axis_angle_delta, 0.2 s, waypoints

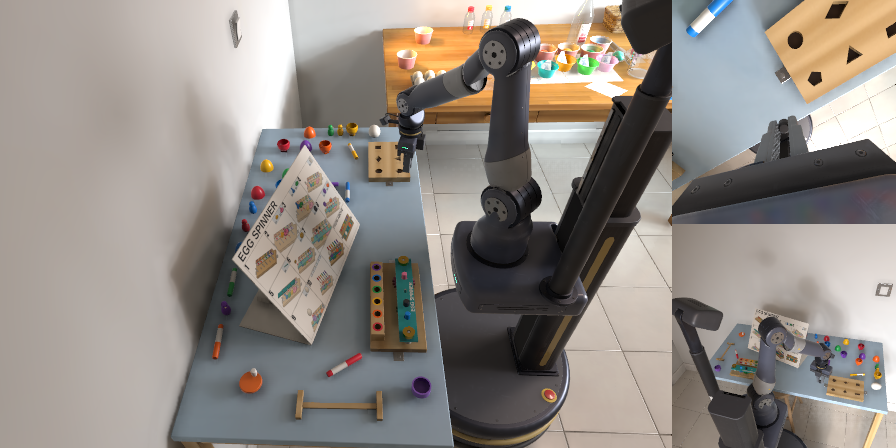R 296 -258 97, 0 -1 -100, -26 -97 1, 15. Base. Camera 407 874 957, 8 -71 -70, -100 -6 -5

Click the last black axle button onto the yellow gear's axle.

position: 0.4 6.2 0.1; rotation: 0.05 -0.02 1.00 8.5; gripper: 0.0
base: 0.0 0.0 0.0
